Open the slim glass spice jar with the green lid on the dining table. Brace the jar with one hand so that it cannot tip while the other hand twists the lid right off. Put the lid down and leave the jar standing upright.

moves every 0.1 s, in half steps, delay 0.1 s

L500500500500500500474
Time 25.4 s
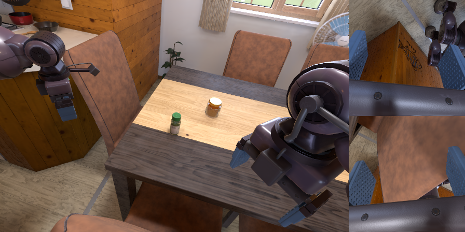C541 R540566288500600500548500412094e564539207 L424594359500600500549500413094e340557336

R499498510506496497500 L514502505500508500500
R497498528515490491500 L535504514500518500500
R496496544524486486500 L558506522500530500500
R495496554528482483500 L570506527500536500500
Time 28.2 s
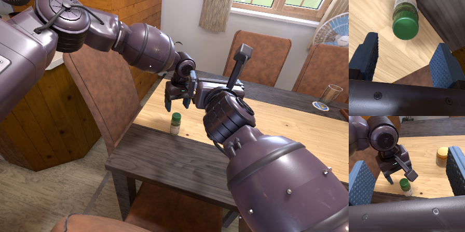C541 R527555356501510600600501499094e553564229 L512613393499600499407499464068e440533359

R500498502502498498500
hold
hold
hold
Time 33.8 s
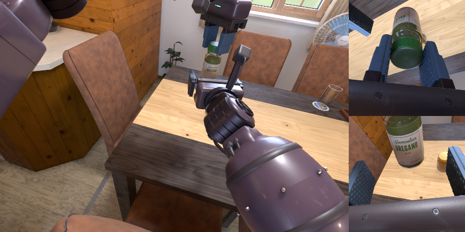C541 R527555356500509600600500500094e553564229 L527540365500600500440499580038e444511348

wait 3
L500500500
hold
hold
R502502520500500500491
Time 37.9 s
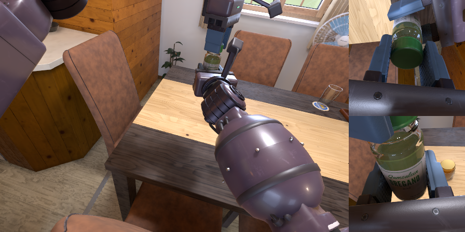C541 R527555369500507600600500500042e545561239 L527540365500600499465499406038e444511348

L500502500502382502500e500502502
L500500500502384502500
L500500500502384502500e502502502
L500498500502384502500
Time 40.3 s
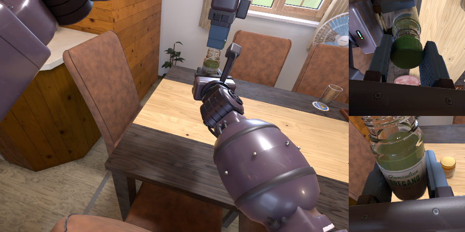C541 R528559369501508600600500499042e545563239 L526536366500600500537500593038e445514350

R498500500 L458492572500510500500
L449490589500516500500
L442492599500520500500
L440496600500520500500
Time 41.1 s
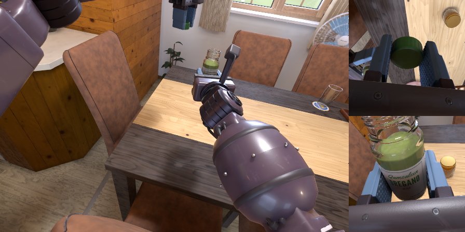C541 R527559369501509600600500499042e545564239 L504540401500600500559500581038e435519356

L465606510500520500500e430540533
L475610493500522498500e433536527
L482612482500522500500
L482614478500520500500
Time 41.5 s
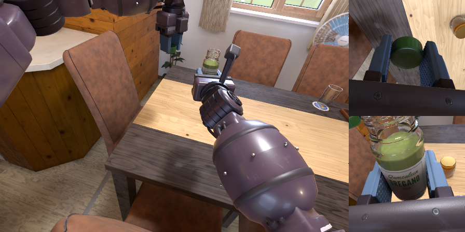C541 R527559369501509600600500499042e545564239 L498563401500600500570500571038e422526361

L484614478500520500500e463514508
L480612478500522498500e471508507
L482612478500522498500e479506504
R502502500 L482616478500522500500e485512505
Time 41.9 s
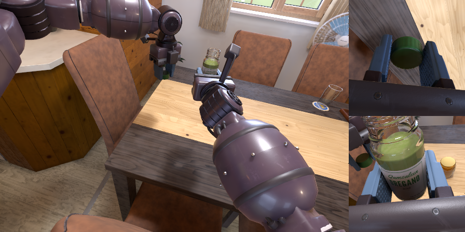C541 R527559369501509600600500499042e545563239 L495586396500600500580500559038e415528363

L484616480500520500500e498510504
L480612480500520500500e504508502
L482610478500522500500e514508501
L482614480500522500500e522508500
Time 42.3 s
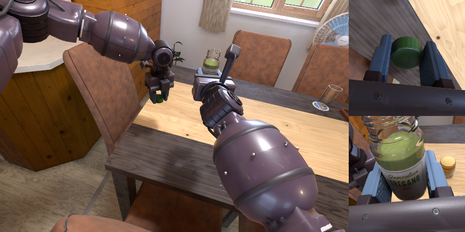C541 R527559369501508600600500499042e545563239 L491609392500600500588500547038e416530363

L486616482500522500500e534510499
L487614485500520500500e540518500
L489602487500514500500
L491590491
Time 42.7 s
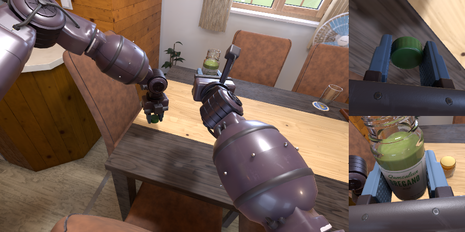C541 R528559369501509600600500499042e545563239 L488632388499600500594501535038e424534363

L494572495500502498500
L500556496e537516496
L502536498
L500520500
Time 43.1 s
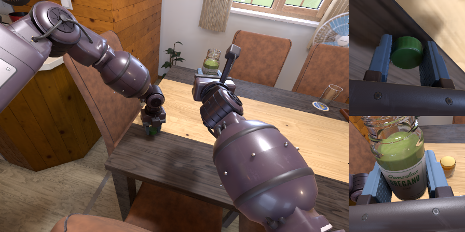C541 R528559369501508600600500499042e545563239 L488644388500600500594500534038e430538363

L498512500
L500508500
hold
hold
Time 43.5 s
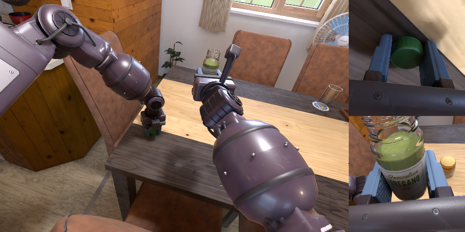C541 R528559369501508600600500499042e545563239 L487646388500600500594500534038e431539363

hold
hold
L500500500
hold
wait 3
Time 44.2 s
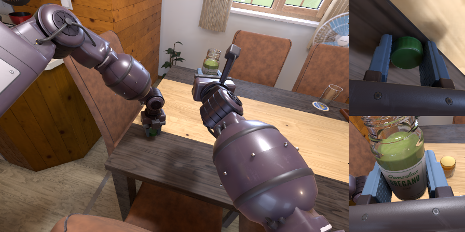C541 R527559369501509600600500499042e545563239 L487646388500600500594500534038e431539363

hold
hold
hold
L500500500500500500522
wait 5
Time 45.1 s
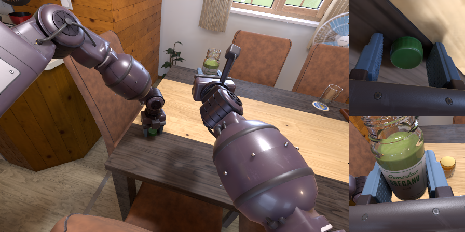C541 R527559369501509600600500499042e545563239 L487646388500600500594500534060e431539363

hold
L500480500
L500448500
L502414500
L502396500
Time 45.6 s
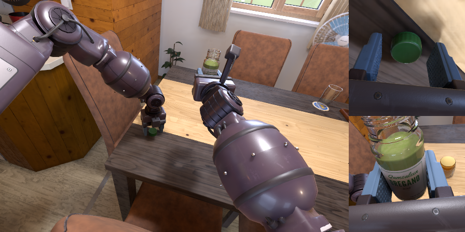C541 R528559369501508600600500499042e545563239 L487639388500600500594500534060e426534363

L504388502
L508386505
L512386505
L514386505
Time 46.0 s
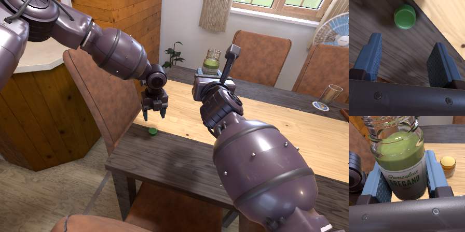C541 R528559369501509600600500499042e545563239 L489616388501600500594500534060e417526362

L515386508
L519386508
L523388510e501482492
L525390511e511482491
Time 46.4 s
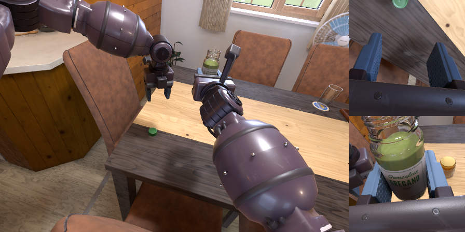C541 R527559369501508600600500499042e545563239 L492593390500600500594500534060e414522360

L527390513e521478490
L531390511e530474485
L531390511
L531392513
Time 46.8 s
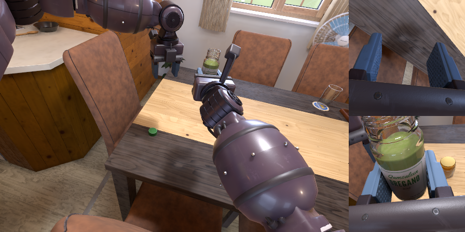C541 R527559369500508600600500500042e545564239 L498571392500600500594500534060e419517358

L531390513
L531390507
L541396494
L551406477500502500500
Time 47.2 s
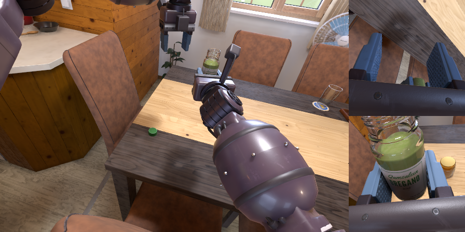C541 R527559369501508600600500499042e545563239 L504548395500600500594500534060e430511352

L557428454
L560454428
L559480412e528488481
L558500403e522506498
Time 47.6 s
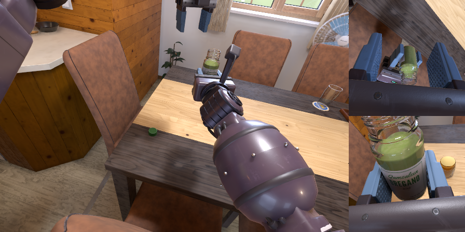C541 R527559369501508600600500499042e545563239 L516535384500600500594500533060e440506346

L551516413e519522510
Re502504500 L542528426e519530512
L529536451498498502500e511528511
L515540473e503520510
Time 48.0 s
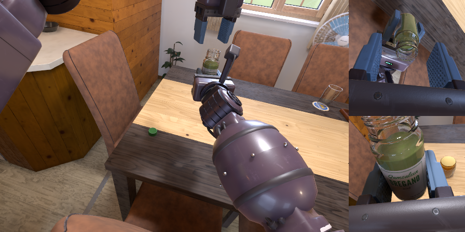C541 R528560369501509600600500499042e545564239 L526539367500600501594500533060e444511348

L501534492
L500528500
hold
hold
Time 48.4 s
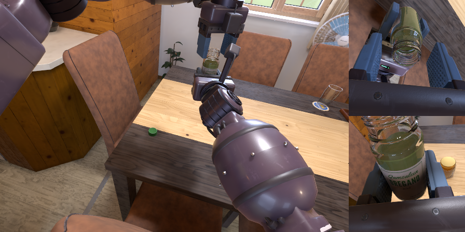C541 R528559369501509600600500499042e545564239 L527545365499600500594501534060e443513349

L498496500
L498498500500500498460
L500504500500500500460
L502504500500500500460
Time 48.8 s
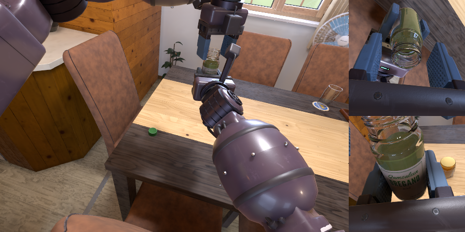C541 R527559369501509600600500499042e545563239 L527545365500600500594500534060e443513349

hold
hold
L498498500500500500460
L500500502500500500466
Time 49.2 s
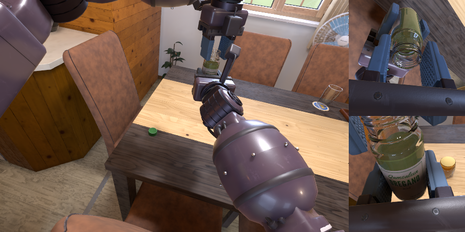C541 R528559369501509600600500499042e545563239 L527545365500600500594500534033e443513349

hold
hold
hold
hold
R500500498500500500533
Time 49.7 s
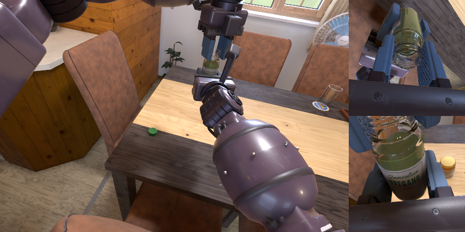C541 R528559369500509600600500500042e545563239 L527545365500600499594501534033e443513349

hold
hold
L500500500
hold
hold
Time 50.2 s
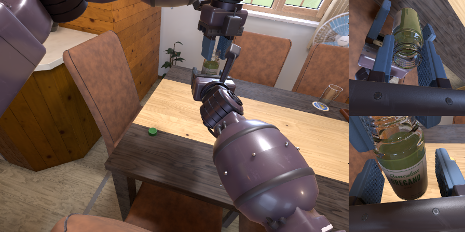C541 R527559369500509600600500500075e545563239 L527545365500600500594500534033e443513349

R500500500500500502519
R500494484 L498502516
R498484456500500500500 L498508542
R502478438 L494528564
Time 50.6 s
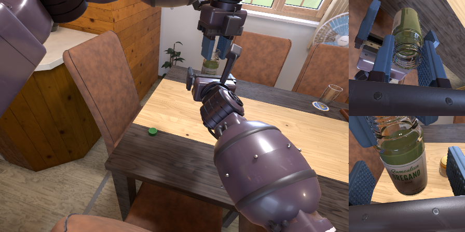C541 R527558365500509600600500500094e547563236 L527546369500600500594500534033e444514350

R502478442 L489554573
R500486462 L481580570
R498494484 L476596556
L476604536
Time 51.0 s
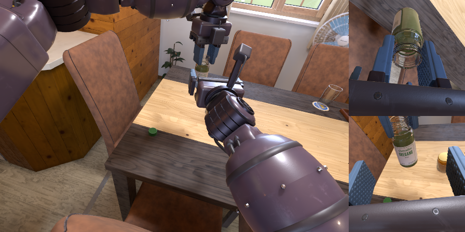C541 R527555357501509600600500499094e553563229 L524561382500600499594500534033e442520353

L475606526
R498498500 L474608521e475536524
L472608521e478538522
L474610519502500500500e484536518
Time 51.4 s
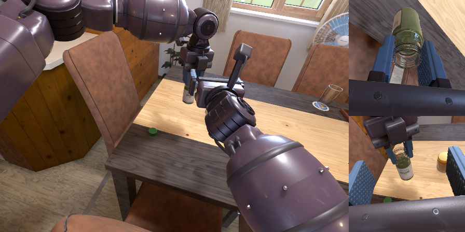C541 R527555357500509600600500500094e553563229 L518583387500600499594500534033e437527358

L476608518e488534515
L478610516
L482610516
L485604513e516526502
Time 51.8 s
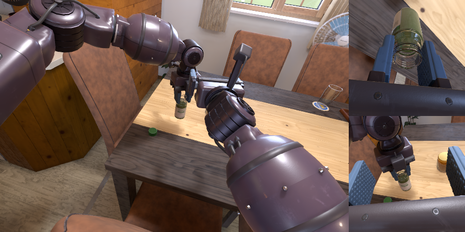C541 R528555357500509600600500500094e553563229 L514606390500600500594500534033e436534361

L489592507
L494574503
L496560502
L500542502
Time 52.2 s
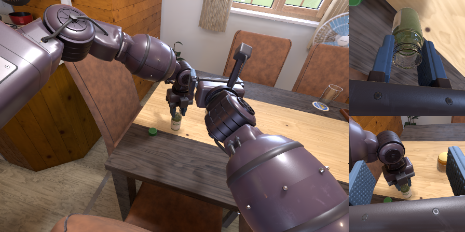C541 R527555357500509600600500500094e553563229 L512622392500600500594500534033e440539360

L500526500
L500514500
L500508500
hold
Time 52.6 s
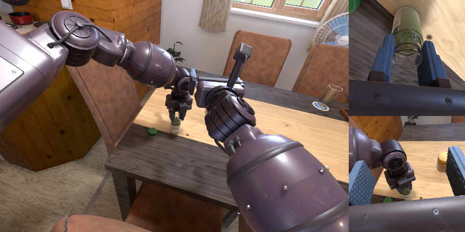C541 R527554357500509600600500500094e553563229 L512626392500600500594500534033e441541360

hold
hold
L500502500
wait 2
R502502502
hold
R500500500
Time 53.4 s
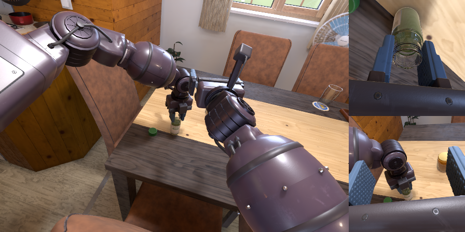C541 R527555357500509600600500500094e553563229 L512626392500600500594500534033e441541360

hold
L500502500500500500527
hold
hold
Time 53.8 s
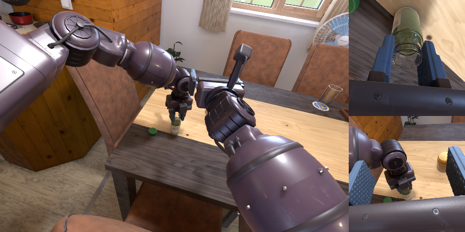C541 R527555357500509600600500500094e553563229 L512626392500600500594500534033e441541360

hold
hold
hold
L500492500500500500534
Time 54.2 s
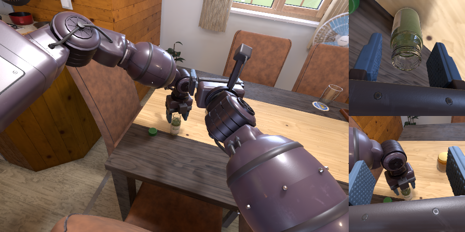C541 R527554357500509600600500500094e553563229 L512626392500600500594500534060e441541360

L500464500
L496432500
L484408500
L465406505
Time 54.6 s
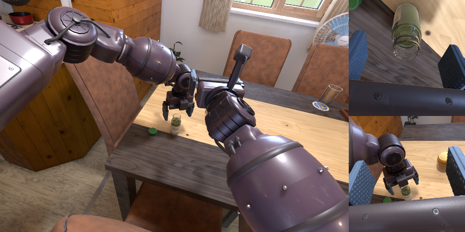C541 R527554357500509600600500500094e553563229 L512617392500600500594500534094e437535361

L445420508
L431438509
L431456507
L445468504
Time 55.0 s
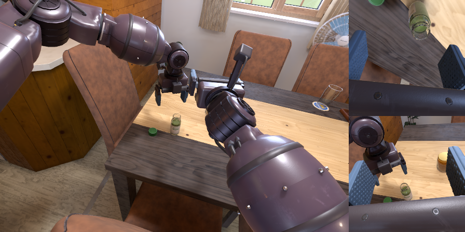C541 R527555357500509600600500500094e553563229 L500602393500600500594500534094e422529362

L470484503
hold
hold
hold
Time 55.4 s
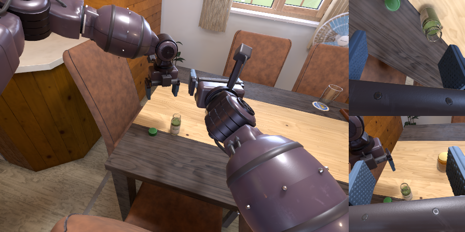C541 R527555357500509600600500500094e553563229 L495599393500600500594500534094e417529363

L500498500
hold
L500498500
hold
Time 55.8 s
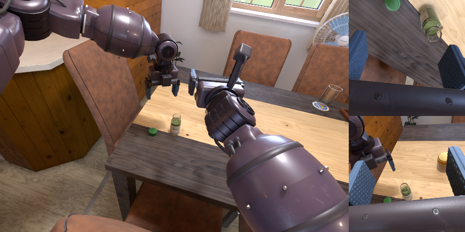C541 R527555357500509600600500500094e553563229 L495599393500600500594500534094e417528363

hold
hold
hold
hold
